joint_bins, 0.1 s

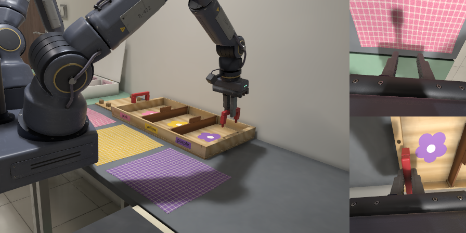R joints 6 45 -3 79 -23 44 5, 599 -290 904, 20 0 -98, 0 100 0, 13. L joints 3 24 -29 130 -35 19 94, 301 355 854, 0 10 -100, -100 0 0, 36. Torso joints 533. Base. Camera -217 -819 1192, 68 66 -31, 71 -70 6

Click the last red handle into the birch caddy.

131 131 128 127 128 125 125 0 128 128 128 128 128 128 128 83 128 128 128 128
